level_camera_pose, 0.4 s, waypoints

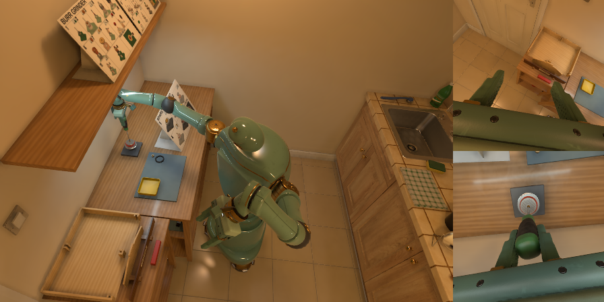R -524 1165 1148, 0 100 -1, 4 -1 -100, 29. L -12 778 325, -65 74 -16, -23 0 97, 76. Camera 2195, 6 77 64, 100 -7 0
R369791537500600499504499400029 L497695331435574484477500597076

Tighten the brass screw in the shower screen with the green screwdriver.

R369791537500600500584500446000 L497695331435574485477500597076
